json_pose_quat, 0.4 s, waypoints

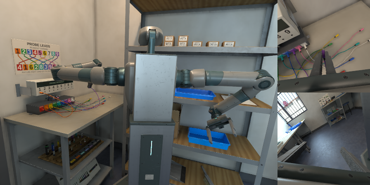R -118 -428 819, -89 31 -33, 45 66 -60, 128. L 579 513 978, 35 36 -87, 72 -69 0, 11. Base. Camera -889 128 1235, 98 -7 -20, -6 -100 4
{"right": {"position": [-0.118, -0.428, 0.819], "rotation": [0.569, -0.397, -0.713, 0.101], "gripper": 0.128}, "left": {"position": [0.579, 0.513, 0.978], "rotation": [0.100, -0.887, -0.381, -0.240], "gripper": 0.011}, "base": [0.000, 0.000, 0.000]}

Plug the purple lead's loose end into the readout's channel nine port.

{"left": {"position": [0.546, 0.606, 0.990], "rotation": [0.138, -0.818, -0.513, -0.220], "gripper": 0.000}}
